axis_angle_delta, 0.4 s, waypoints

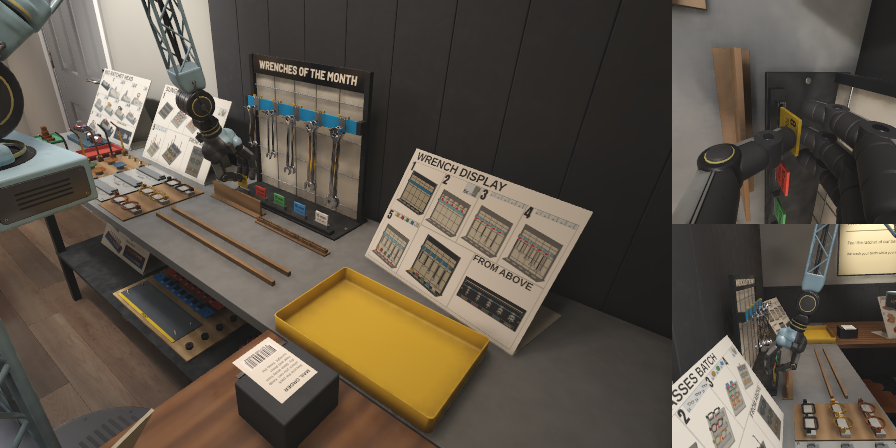R 704 75 926, 42 -6 -91, 90 -12 42, 0, tips 0 1 170, 30 27 179, 0 22 180, -30 27 179. Camera -171 -827 1437, 75 46 -48, 53 -84 3

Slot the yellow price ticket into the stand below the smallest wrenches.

position: 0.2 -0.1 -1.7; rotation: 0.47 -0.88 -0.07 0.4; thumb: 0.0 0.2 -0.1; index: 0.0 0.0 0.0; middle: 0.0 -0.4 -0.1; ring: 0.0 0.0 0.0
